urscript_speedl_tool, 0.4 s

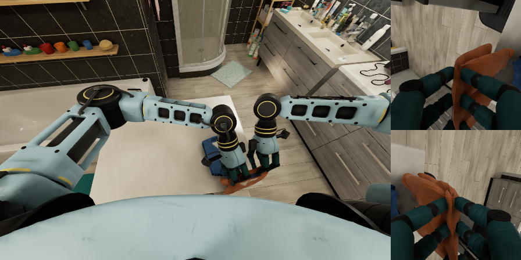R 232 461 109, 13 78 -61, 27 -62 -74, 3, tips 18 -15 129, 19 4 131, -19 6 132, -19 -13 131. L 136 460 76, 29 78 -56, -26 62 74, 2, tips 18 11 129, 19 -7 132, -19 -8 129, -19 10 128. Base. Head 0 60. Camera 658, 0 87 50, 100 0 0

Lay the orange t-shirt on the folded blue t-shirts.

speedl(in_tool([-0.002, -0.056, -0.040, 0.00, 0.00, 0.00]), a=5) # right
rq_move(254) # right
set_thumb([0.000, 0.000, 0.000]) # right
set_index([0.000, 0.000, 0.000]) # right
set_middle([0.000, 0.000, 0.000]) # right
set_ring([0.000, 0.000, 0.000]) # right
speedl(in_tool([-0.005, 0.055, -0.040, 0.00, 0.00, 0.00]), a=5) # left
rq_move(254) # left
set_thumb([0.000, 0.000, 0.000]) # left
set_index([0.000, 0.000, 0.000]) # left
set_middle([0.000, 0.000, 0.000]) # left
set_ring([0.000, 0.000, 0.000]) # left
set_base([0.000, 0.000, 0.000])
set_head([0.00, 0.00])
